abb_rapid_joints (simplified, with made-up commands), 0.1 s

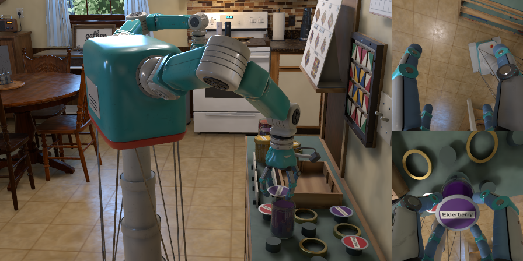R joints 52 110 -82 127 -92 55 29, 269 -484 143, 0 1 -100, -100 -3 0, 63, tips 0 -38 123, 38 0 123, 0 38 123, -38 0 123. L joints 77 84 -64 117 -77 92 -7, 390 342 308, 0 0 -100, 53 -85 0, 126, tips 0 73 123, 73 0 123, 0 -73 123, -73 0 123. Torso joints 570. Base. Camera -350 -1399 687, 36 87 -32, 92 -39 -2
T_ROB_R: MoveAbsJ [51.8,109.7,-82.2,127.2,-91.7,55.1,28.8], v10, fine, tool0;
T_ROB_R: g_MoveTo 63.4;
T_ROB_R: Set_thumb [0.0,-38.4,123.2];
T_ROB_R: Set_index [38.5,0.0,123.2];
T_ROB_R: Set_middle [0.0,38.4,123.3];
T_ROB_R: Set_ring [-38.3,0.0,123.1];
T_ROB_L: MoveAbsJ [77.5,84.2,-64.0,117.1,-76.6,91.7,-7.3], v10, fine, tool0;
T_ROB_L: g_MoveTo 126.1;
T_ROB_L: Set_thumb [0.0,72.7,123.1];
T_ROB_L: Set_index [72.8,0.0,123.1];
T_ROB_L: Set_middle [0.0,-72.8,123.1];
T_ROB_L: Set_ring [-72.8,0.0,123.1];
Set_torso [570.4];
Set_base [0.0,0.0,0.0];

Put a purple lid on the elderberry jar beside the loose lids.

T_ROB_R: MoveAbsJ [50.4,107.0,-82.9,123.9,-92.7,53.6,28.0], v150, fine, tool0;
T_ROB_R: g_MoveTo 61.1;
T_ROB_R: Set_thumb [0.0,-37.5,123.1];
T_ROB_R: Set_index [36.6,0.0,123.1];
T_ROB_R: Set_middle [0.0,36.6,123.1];
T_ROB_R: Set_ring [-36.6,0.0,123.0];
